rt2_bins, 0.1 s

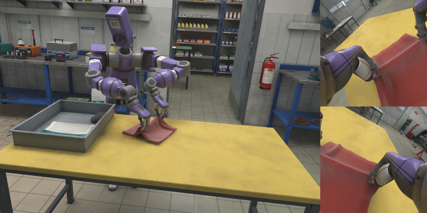R 668 40 869, -3 6 -100, 75 66 2, 2, tips 16 34 125, 22 50 126, 4 51 126, -13 48 122. L 536 167 869, 6 -4 -100, -75 -67 -2, 2, tips 16 -33 124, 22 -50 126, 5 -50 126, -13 -48 121. Base. Camera 1926 -231 1453, -91 26 -33, 25 97 5

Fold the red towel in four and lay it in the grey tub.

0 128 128 146 129 128 128 255 128 128 128 128 128 128 128 128 128 128 128 128 128 128 146 128 128 128 254 128 128 128 128 128 128 128 128 128 128 128 128 128 128 128
